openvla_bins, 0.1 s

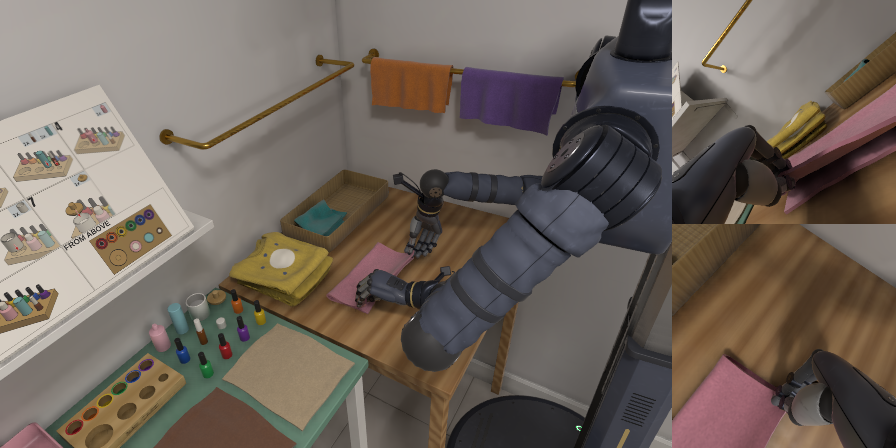R 204 72 1302, -39 90 17, 45 3 89, 0, tips 12 48 123, 21 44 124, 4 54 128, -12 47 122, -28 49 109. L 73 180 1167, -53 51 68, 71 70 3, 0, tips 14 -40 124, 21 -50 126, 4 -49 126, -13 -47 122, -27 -49 110. Base. Camera 858, -8 -81 -58

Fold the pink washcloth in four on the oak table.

128 128 128 128 128 128 24 127 109 134 129 142 131 128 139 130 128 136 128 129 136 128 128 128 128 128 128 128 9 126 146 134 129 114 131 127 119 130 128 121 128 128 122 128 128 128 128
